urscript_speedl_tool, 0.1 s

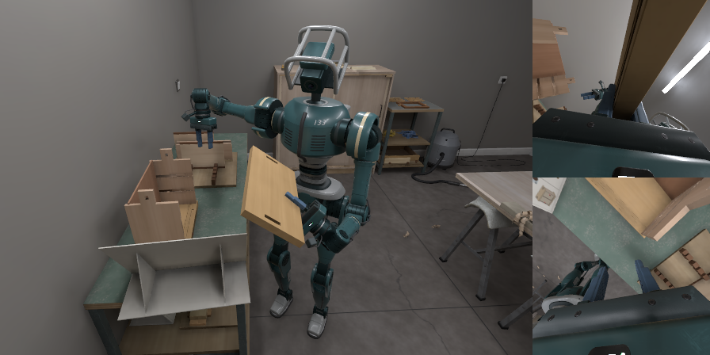R -267 499 1181, 1 99 -14, -87 7 48, 48. L 63 508 767, -78 -55 31, 57 -82 -2, 22. Base. Camera 840, 0 49 87, 100 0 0

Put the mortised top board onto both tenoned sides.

speedl(in_tool([-0.039, 0.042, 0.007, -0.11, 0.06, 0.11]), a=5) # right
rq_move(144) # right
speedl(in_tool([0.000, 0.000, 0.000, 0.00, 0.00, 0.00]), a=5) # left
rq_move(254) # left
set_base([0.000, 0.000, 0.00])
